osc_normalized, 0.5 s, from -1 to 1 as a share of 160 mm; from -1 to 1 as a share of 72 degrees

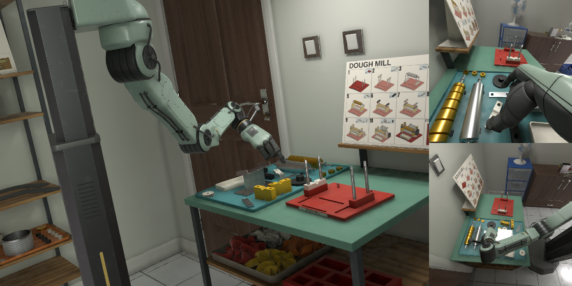R 632 308 844, 46 -4 -89, -9 -100 0, 62, tips 19 1 149, 19 111 150, 8 53 90, -13 48 79. Base. Camera -165 -1314 1300, 31 93 -20, 92 -35 -16

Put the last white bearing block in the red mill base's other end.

[0.008, 0.085, -0.124, -0.002, 0.002, -0.062, -0.08, 0.000, 0.000, 0.000, 0.000, 0.000, 0.000, 0.000, 0.000, 0.000, 0.000, 0.000, 0.000, 0.000, 0.000, 0.000]
